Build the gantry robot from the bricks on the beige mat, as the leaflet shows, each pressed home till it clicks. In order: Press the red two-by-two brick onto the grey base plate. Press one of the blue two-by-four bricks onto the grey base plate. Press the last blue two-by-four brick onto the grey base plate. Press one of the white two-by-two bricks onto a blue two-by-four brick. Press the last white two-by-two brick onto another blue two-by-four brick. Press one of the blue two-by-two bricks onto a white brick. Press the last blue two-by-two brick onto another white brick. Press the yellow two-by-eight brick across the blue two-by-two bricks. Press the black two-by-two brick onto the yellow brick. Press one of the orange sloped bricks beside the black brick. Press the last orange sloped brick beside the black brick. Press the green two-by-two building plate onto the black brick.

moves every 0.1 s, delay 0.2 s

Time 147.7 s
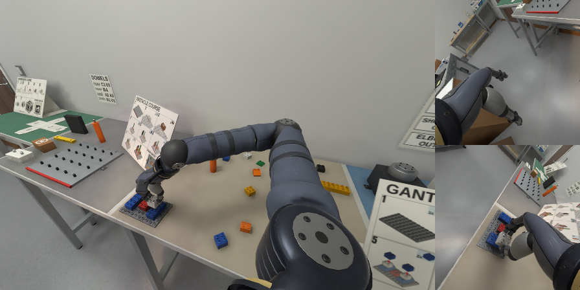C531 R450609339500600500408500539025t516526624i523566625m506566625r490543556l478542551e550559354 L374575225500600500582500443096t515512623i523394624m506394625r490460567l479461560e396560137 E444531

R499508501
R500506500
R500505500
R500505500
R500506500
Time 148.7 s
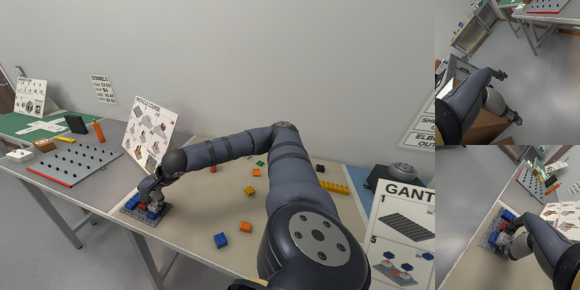C531 R449616340499600500408499539025t515526624i523566625m506566625r490543556l478542551e549561355 L374575225500600500582500443096t515512623i523394624m506394625r490460567l479461560e396560137 E444531

hold
R500504500t502519494i499490497m500492497
R500502500t500501500i500500501m500499500
R500501500t500499500i500501500m500501500
R500500500499500500500t500498500i500503500m500503500
Rt500497500i500504500m500504500
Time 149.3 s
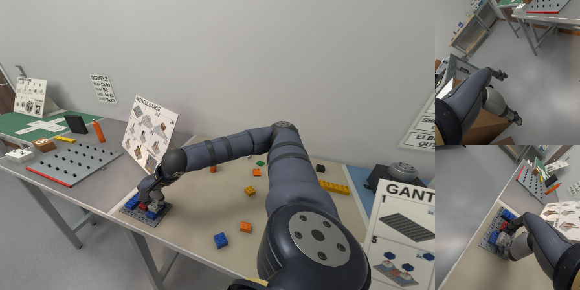C531 R449616340499600500408499539028t515524624i523567626m506567625r490543556l478542551e549560354 L374576225500600500582500443096t515512623i523394624m506394625r490460567l479461560e396560137 E444531

Rt500493500i500508500m500508500r500499502l500499502
Rt500492500i500508500m500508500r500496503l500499504
Rt500495500r500499505l500499503
Rr500499503l501498503
R501498500r500501505l501498503
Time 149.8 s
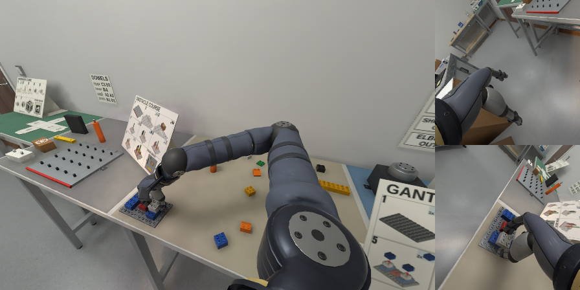C531 R449616340499600499408500539045t515516624i523576626m506576625r490541558l478541554e549560354 L375575225500600500582500443096t515512623i523394624m506394625r490460567l479461560e396560137 E444531

R501492500l501499503
R504486502500502500500t500499500i500502499m500502500r500501503
R512480507501505500500r500500502l500500502
R522479513501509500500i500502500
R528488517500513499500
